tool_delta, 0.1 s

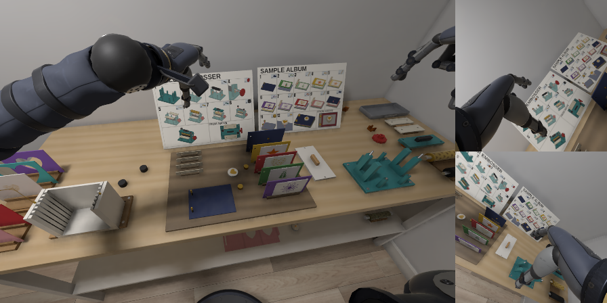R 385 165 336, 0 100 0, -17 0 98, 96, tips 15 -12 123, 23 106 124, 6 106 125, -10 40 66, -21 39 60. L -81 206 443, 7 84 55, -36 53 -77, 96, tips 15 12 123, 23 -106 124, 6 -106 125, -10 -40 66, -22 -39 60. Base. Head -10 46. Camera 574, 0 72 70, 100 0 0

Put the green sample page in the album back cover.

R500500500t500500500i500500500m500500500r500500500l500500500 L486546519478502481500t500500500m500500500r500500500l500500500
